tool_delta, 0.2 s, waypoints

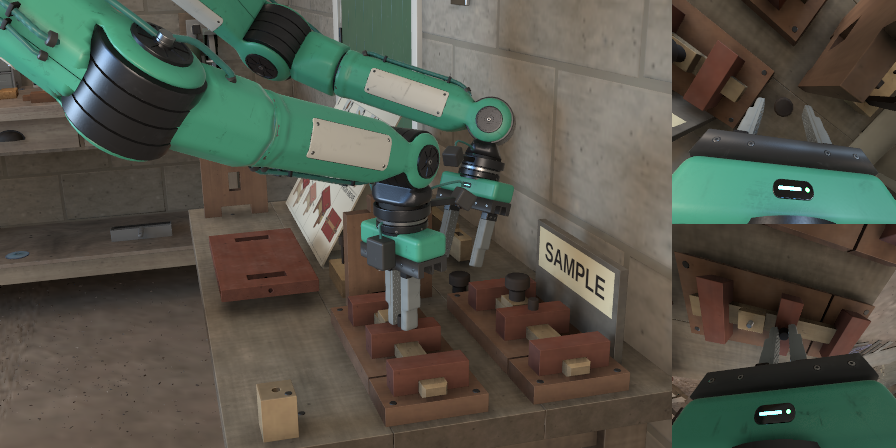R 70 425 948, 0 100 0, 60 0 -80, 14. L 178 427 1182, -25 94 -21, -65 0 76, 56. Base. Camera 495, -1 30 95, 100 4 0

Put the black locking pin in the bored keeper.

R499500500500500500513 L500500500 B500500500
